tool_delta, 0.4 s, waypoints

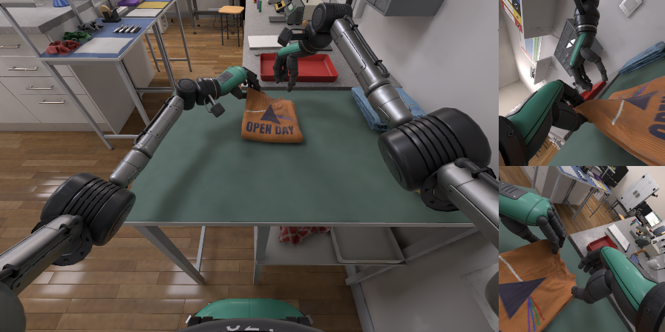R 109 322 597, -1 100 3, -47 -3 88, 40, tips 15 19 124, 21 74 125, 4 74 125, -13 75 122, -28 76 110. L 14 348 587, 56 70 43, -56 71 -43, 4, tips 15 -38 123, 21 -58 125, 4 -56 125, -13 -53 122, -28 -54 109. Base. Head 0 45. Camera 1314, 0 78 63, 100 0 0

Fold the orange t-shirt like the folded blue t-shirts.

R506503502501500507498t500501500i500499500m500500500r500500500l500499500 L501496497500500500496t501489496i499506498m500503499r500500500l500500500 B500500500 E500500
